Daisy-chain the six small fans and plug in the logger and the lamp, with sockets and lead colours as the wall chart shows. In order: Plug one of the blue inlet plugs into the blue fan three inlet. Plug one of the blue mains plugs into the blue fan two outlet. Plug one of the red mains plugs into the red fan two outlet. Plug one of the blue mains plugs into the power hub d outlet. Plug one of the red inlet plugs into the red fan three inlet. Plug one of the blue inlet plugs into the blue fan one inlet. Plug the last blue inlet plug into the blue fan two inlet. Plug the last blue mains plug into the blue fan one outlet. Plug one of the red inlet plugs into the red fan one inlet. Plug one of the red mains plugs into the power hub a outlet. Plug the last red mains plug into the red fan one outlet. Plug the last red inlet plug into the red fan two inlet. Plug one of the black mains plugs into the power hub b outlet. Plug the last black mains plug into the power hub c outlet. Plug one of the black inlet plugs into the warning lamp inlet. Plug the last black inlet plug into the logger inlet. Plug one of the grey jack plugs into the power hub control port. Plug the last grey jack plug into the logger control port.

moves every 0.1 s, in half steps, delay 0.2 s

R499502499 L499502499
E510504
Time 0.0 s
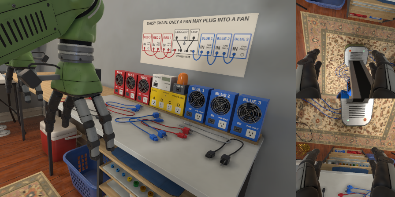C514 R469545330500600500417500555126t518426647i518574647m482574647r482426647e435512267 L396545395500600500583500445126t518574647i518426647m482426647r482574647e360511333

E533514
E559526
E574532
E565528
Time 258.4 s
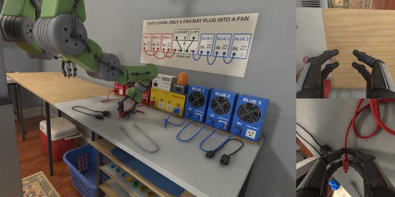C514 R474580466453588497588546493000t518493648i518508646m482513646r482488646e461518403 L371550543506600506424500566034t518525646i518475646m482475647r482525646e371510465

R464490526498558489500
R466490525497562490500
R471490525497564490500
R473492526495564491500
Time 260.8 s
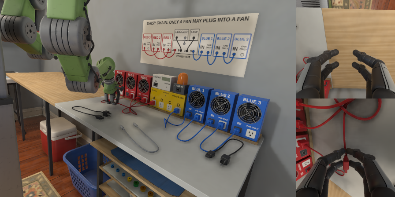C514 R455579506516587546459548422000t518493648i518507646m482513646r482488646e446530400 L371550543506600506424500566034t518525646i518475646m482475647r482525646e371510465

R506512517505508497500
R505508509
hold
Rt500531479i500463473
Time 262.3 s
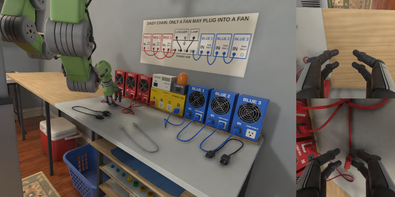C514 R456581510523585548454553429030t518476646i518522646m482524647r482477646e445530403 L371550543506600506424500566034t518525646i518475646m482475647r482525646e371510465

Ri500502500m500499500r500501500
Ri500500501m500497500
Ri500498501
Ri500498501
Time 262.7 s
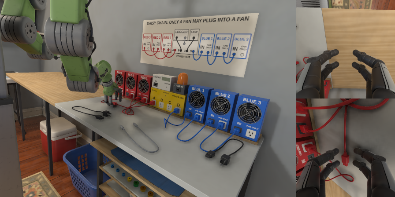C514 R456581510523585548454553429034t518477646i518527647m482524647r482477646e445530403 L371550543506600506424500566034t518525646i518475646m482475647r482525646e371510465

R499502494i500497500
R495502489
R490500483i500498500
R488496479i500498500
R487488478
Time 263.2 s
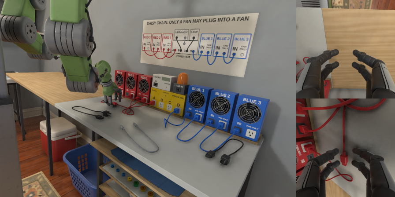C514 R455581509523585548454553429032t518477646i518524647m482523647r482477646e445531401 L371550543506600506424500566034t518525646i518475646m482475647r482525646e371510465

R487480478
R489474481
R493476485
R498472492493502504500
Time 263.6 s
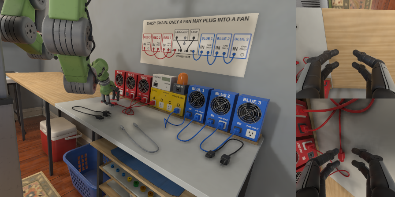C514 R453577505523584549454553429030t518477646i518523647m482523647r482477646e445531397 L371550543506600506424500566034t518525646i518475646m482475647r482525646e371510465

R501466495483504510500
R504458500472508519500
R509464499461512528500
R512468504456514531500
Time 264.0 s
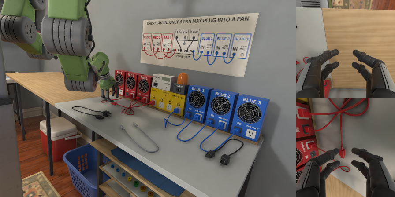C514 R453570503518590539449542425030t518477646i518523647m482523647r482477646e445528403 L371550543506600506424500566034t518525646i518475646m482475647r482525646e371510465

R515470505457514533500
R512476504464512529500
R510484501475508520500
R506490499486504511500
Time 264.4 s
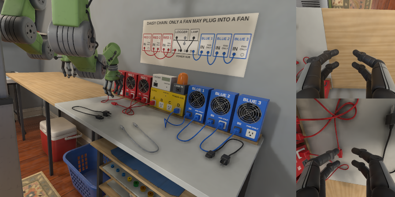C514 R454564504499599511436508424030t518477646i518523647m482523647r482477646e449517421 L371550543506600506424500566034t518525646i518475646m482475647r482525646e371510465

R503494498
hold
hold
hold
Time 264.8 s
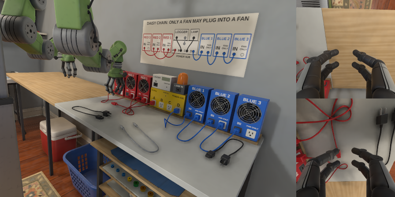C514 R455563504495600505435500424030t518477646i518523647m482523647r482477646e451514425 L371550543506600506424500566034t518525646i518475646m482475647r482525646e371510464

R502502499
hold
hold
hold
hold
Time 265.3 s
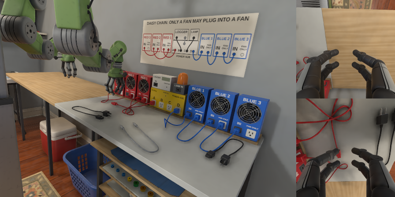C514 R455563504495600505435500424030t518477646i518523647m482523647r482477646e451514425 L371550543506600506424500566034t518525646i518475646m482475647r482525646e371510464

hold
R500500496
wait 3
R507500489500502500500 L510502494500496500500
R516498476500504500500 L523506488500492500500
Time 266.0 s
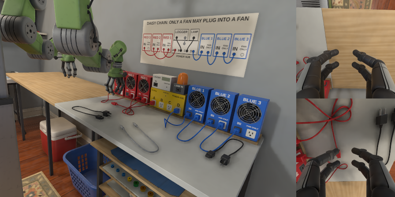C514 R455562504495600505435500424030t518477646i518523647m482523647r482477646e451514425 L371550543506600506424500566034t518525646i518475646m482475647r482525646e371510464

R534496456500512500500 L544508480500484500500
R549496435500518500500 L565512472500474500500
R562494418500524500500 L591516466500458500500
R569492406500530500500 L610518461500446500500
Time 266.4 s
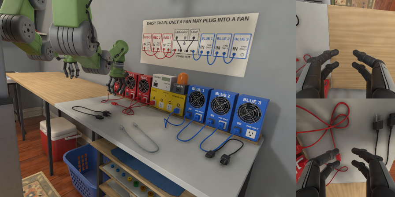C514 R461561496495600505429500430030t518477646i518523647m482523647r482477646e452517418 L379551540505600507418500557034t518525646i518475646m482475647r482525646e373512461

R572492403500534500500 L619520458499438498500
R574492402498536501500 L622522454501432497500
R573492404498540501500 L623522451501426497500
R575492408497542499500 L624522453499422498500
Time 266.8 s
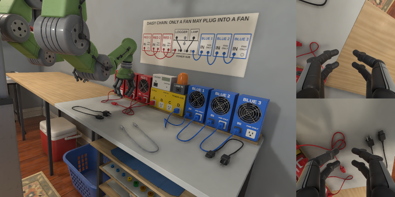C514 R476559477496600507415500447030t518477646i518523647m482523647r482477646e454520402 L402555531501600508402500518034t518525646i518475646m482475647r482525646e377519458

R580492412497544499500 L625522455499422498500
R584492419497544499500 L625522459499422498500
R588494425498544501500 L624522462498424497500
R593494430500544500500 L623524463500428496500
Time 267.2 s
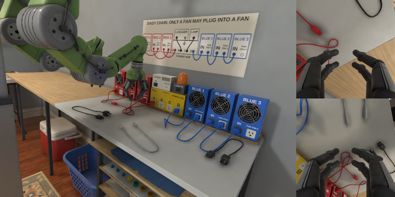C514 R492557459498600508403500475030t518477646i518523647m482523647r482477646e454520392 L427559522496600507407499463034t518525646i518475646m482475647r482525646e384523461

R593492430499544498500 L617528466501436497500
R588492425499542498500 L609534467501444497500e563498518
R584492419499540498500 L583544475500456496500
R579492415499540498500 L553552484500468496500
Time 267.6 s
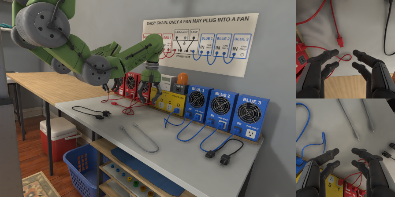C514 R511555445500600509400499505030t518477646i518523647m482523647r482477646e457520390 L452565515493600505433499426034t518525646i518475646m482475647r482525646e398525466

R572492410497540499500 L524546493500484496500
R564492405497538499500 L506532499
R556492400499536498500 L498518501
R551492394499536498500 L498510501
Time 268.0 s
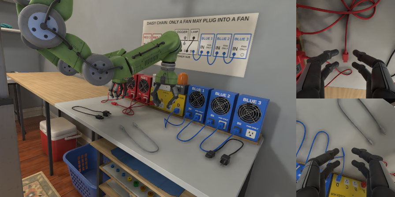C514 R526553427502600509405499533030t518477646i518523647m482523647r482477646e461518388 L459573513494600504445500417034t518525646i518475646m482475647r482525646e401527466

R542492392499536498500e507476481 Le501500502
R537490391497536499500 L498502501500500500500
R534492402497530499500
R535492418499524498500
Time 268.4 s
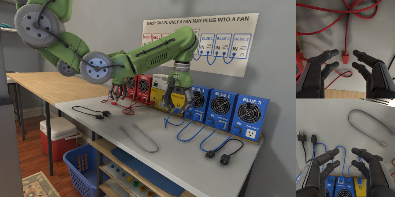C514 R536551405504600508417499555030t518477646i518523647m482523647r482477646e462515384 L459574513494600504445500417034t518525646i518475646m482475647r482525646e401527466

R530496445499516498500
R520498467497510499500
R510500485
hold
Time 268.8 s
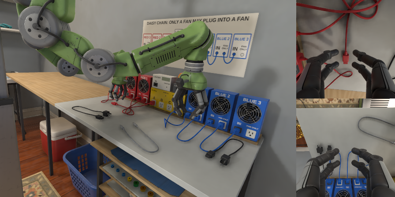C514 R542549393505600507424499565030t518477646i518523647m482523647r482477646e466514382 L459574513494600504445500417034t518525646i518475646m482475647r482525646e401527466

hold
hold
hold
hold
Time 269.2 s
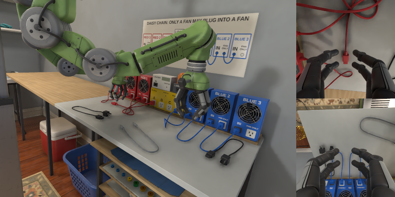C514 R542549392506600506425500566030t518477646i518523647m482523647r482477646e467514382 L459574513494600504445500417034t518525646i518475646m482475647r482525646e401527466

R497502502
hold
R497502502
hold
hold
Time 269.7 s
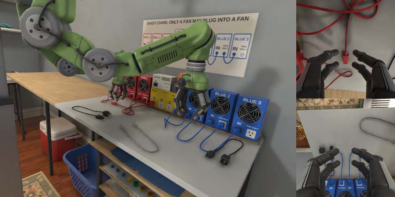C514 R542549392505600506425500566030t518477646i518523647m482523647r482477646e466514382 L459574513494600504445500417034t518525646i518475646m482475647r482525646e401527466

L496512500500498500500
L496524500
L497536499
R497502499 L498542501
L498538501
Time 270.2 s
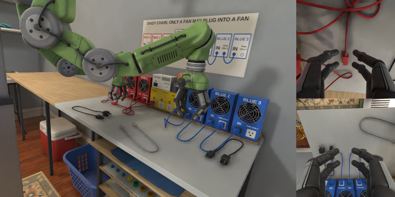C514 R542549392506600506425500566030t518477646i518523647m482523647r482477646e466514382 L459578513494600504446500416034t518525646i518475646m482475647r482525646e401528466

L498526501
L499516498
hold
L497506499
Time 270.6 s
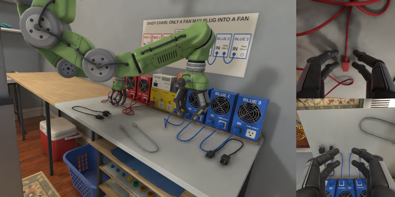C514 R542549392506600506425500566030t518477646i518523647m482523647r482477646e466514382 L459584513494600504446500416034t518525646i518475646m482475647r482525646e400529466

hold
hold
Lt500496500i500504500m500505500r500495500
hold
Lm500505500
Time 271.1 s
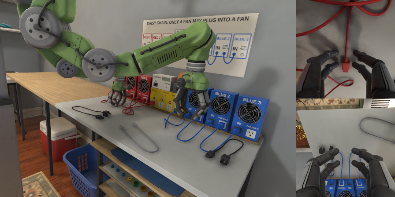C514 R542549392505600506425500566030t518477646i518523647m482523647r482477646e466514382 L459584513494600504445500416033t518525646i518475646m482475647r482525646e400529466

Lt500496500i500504500m500505500r500495500
Lt500496500i500504500m500505500r500495500
Lt500496500m500505500
Lt500496500i500504500m500505500r500495500
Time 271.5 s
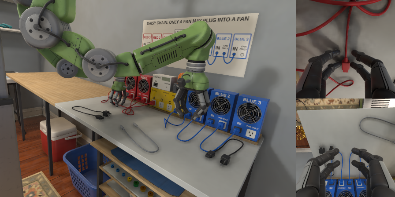C514 R542549392506600506425500566030t518477646i518523647m482523647r482477646e466514382 L459584513494600504445500416024t518520646i518480646m482482647r482519647e400529466

Lt500496501i500504501m500500499r500501500
Lt500496500m500500499
Lt500495500i500504500r500500499
L497506499t500494500i500505500
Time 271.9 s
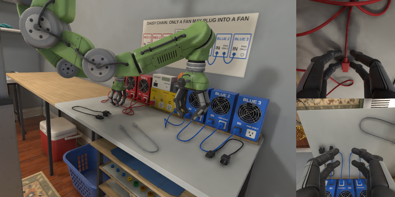C514 R542549392506600506425500566030t518477646i518523647m482523647r482477646e466514382 L459583513494600504445500416016t518516647i518484647m482482647r482519647e400529466

Lt500495500i500505500
Lt500495500i500505500
Lt500495500i500505500
Lt500495500i500505500
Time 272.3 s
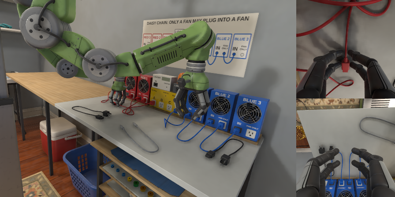C514 R542549392506600506425500566030t518477646i518523647m482523647r482477646e466514382 L459584513494600504445500416005t518510647i518489647m482482647r482519646e400529466

Lt500495500i500505500
Lt500494499i500506499
Lt500493499i500507499
Lt500491496i500512495m500509497r500491497
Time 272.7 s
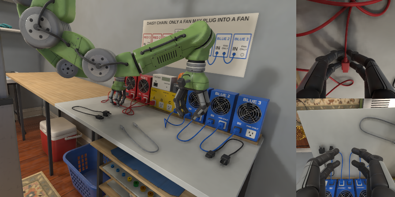C514 R542549392506600507425500566030t518477646i518523647m482523647r482477646e466514382 L459583513494600504445500416002t518508648i518490648m482482647r482519646e400529466

Lt500480489i500528485m500526489r500475489
Lt500470480i500541471m500539477r500462478
Lt500468479i500543468m500540475r500460476
L497502499t500468479
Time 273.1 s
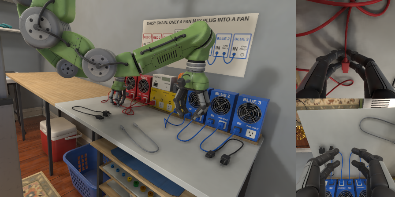C514 R542549392506600506425500566030t518477646i518523647m482523647r482477646e466514382 L459583513494600504445500416000t518507647i518491647m482485646r482516646e400529466

L497492499500498500500i500542469
L497476499500502500500
L496456500500508500500
L481442495500522500500
L456436489500540500500
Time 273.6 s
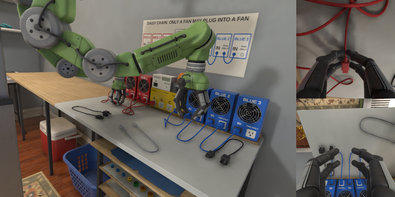C514 R542549392505600506425500566030t518477646i518523647m482523647r482477646e466514382 L459580513494600504445500417000t518507647i518491647m482485646r482516645e400529466

L431452486500556500500
L411478484500566500500
L404498493498568501500
L411508507498570501500
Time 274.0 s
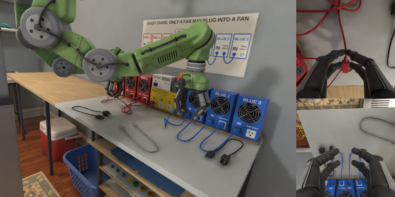C514 R542549392505600507425500566030t518477646i518523647m482523647r482477646e466514382 L449569511497600506422501437000t519507647i518491647m482485646r482516645e390529460

L447506528499570503500
L495500545499572503500
L533494557499570503500
L547494558501570502500
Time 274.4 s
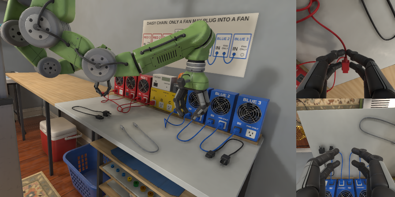C514 R542549392506600507425500566030t518477646i518523647m482523647r482477646e466514382 L435569514500600506402501482000t519507647i518491647m482485646r482516645e385528458

L551502558500570500500
L553512561500570500500
L553522561500566500500
L551528560501558497500
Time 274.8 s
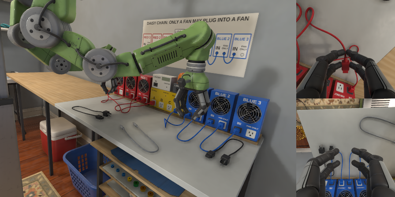C514 R542549392505600506425500566030t518477646i518523647m482523647r482477646e466514382 L445568526501600504405500531000t519507647i518491647m482485646r482516645e394524470

L544530553501542497500
L537522545502524499500
L529512532502510499500
L520506521
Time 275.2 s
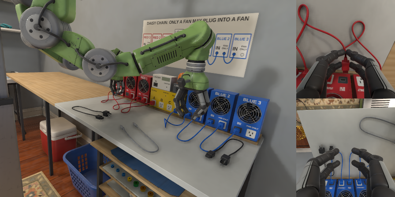C514 R542549392506600506425500566030t518477646i518523647m482523647r482477646e466514382 L455574538502600503423500563000t519507647i518492647m482485646r482516645e403519480

L510504513
L504504507
L502504503
hold
